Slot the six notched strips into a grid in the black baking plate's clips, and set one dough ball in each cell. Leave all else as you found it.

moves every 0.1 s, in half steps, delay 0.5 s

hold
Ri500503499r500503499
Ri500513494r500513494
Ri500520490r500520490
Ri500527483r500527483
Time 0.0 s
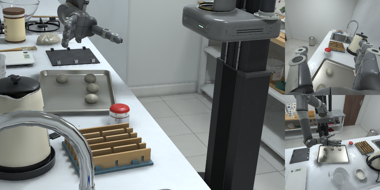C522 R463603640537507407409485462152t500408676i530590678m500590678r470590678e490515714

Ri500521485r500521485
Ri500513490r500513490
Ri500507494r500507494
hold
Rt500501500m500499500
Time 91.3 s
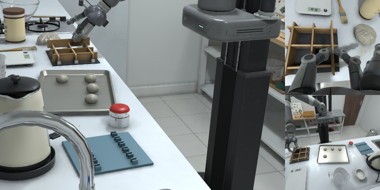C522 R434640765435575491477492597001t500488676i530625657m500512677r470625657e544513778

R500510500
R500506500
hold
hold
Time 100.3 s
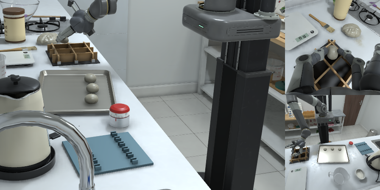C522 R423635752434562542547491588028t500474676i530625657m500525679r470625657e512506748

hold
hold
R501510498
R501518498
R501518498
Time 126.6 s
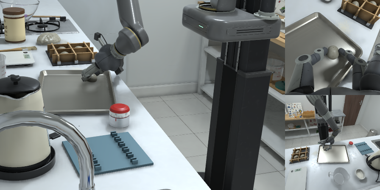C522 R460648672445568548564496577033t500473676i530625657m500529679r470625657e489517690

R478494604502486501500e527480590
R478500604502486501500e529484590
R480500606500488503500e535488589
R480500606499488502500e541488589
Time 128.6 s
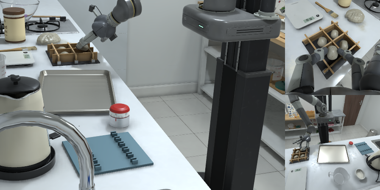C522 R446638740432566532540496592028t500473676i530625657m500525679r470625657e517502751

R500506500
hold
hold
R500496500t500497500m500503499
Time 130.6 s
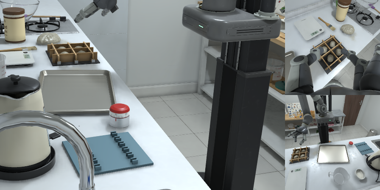C522 R446607740432565532540497592055t500460676i530625657m500538678r470625657e539477732

hold
hold
hold
hold
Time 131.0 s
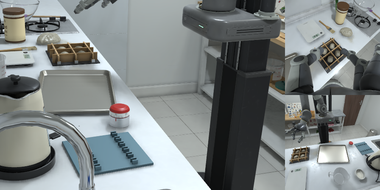C522 R446599741432566532540497592055t500460676i530625657m500538678r470625657e547471724

hold
hold
hold
hold
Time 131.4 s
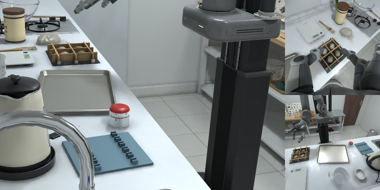C522 R446599741432566532540497592055t500460676i530625657m500538678r470625657e547471724

hold
hold
hold
hold
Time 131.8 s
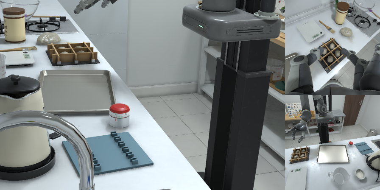C522 R446600741432566532540497592055t500460676i530625657m500538678r470625657e547471724

done
